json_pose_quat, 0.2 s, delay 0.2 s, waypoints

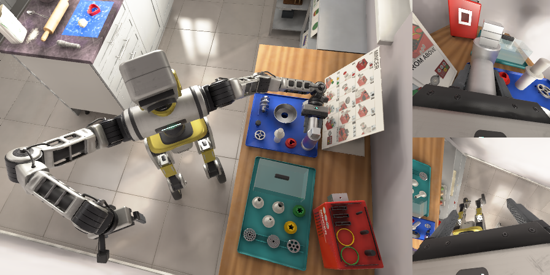R 404 -230 1259, 0 0 -100, 0 -100 0, 110. L 216 598 922, 81 -52 -26, -54 -84 0, 48. Base. Camera 598 43 2076, -42 7 -90, 34 94 -9
{"right": {"position": [0.404, -0.230, 1.259], "rotation": [0.000, -1.000, 0.000, 0.000], "gripper": 0.110}, "left": {"position": [0.216, 0.598, 0.922], "rotation": [0.170, 0.761, -0.224, 0.585], "gripper": 0.048}, "base": [0.000, 0.000, 0.000]}

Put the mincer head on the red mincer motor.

{"right": {"position": [0.405, -0.229, 1.260]}, "left": {"position": [0.220, 0.597, 0.949], "rotation": [0.170, 0.764, -0.225, 0.580], "gripper": 0.037}}
